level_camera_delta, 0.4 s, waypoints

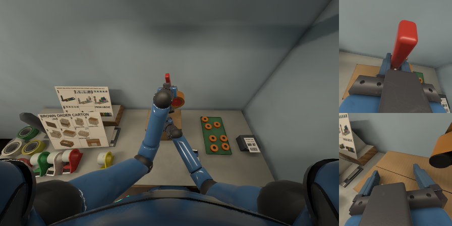R -74 694 489, -51 36 78, 84 0 55, 94. L 2 435 522, 13 47 87, 99 -15 -6, 26. Base. Head 0 52. Camera 904, 0 79 62, 100 0 0

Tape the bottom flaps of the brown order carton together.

R500512498497500498500 L594531505498492510474 B500500500
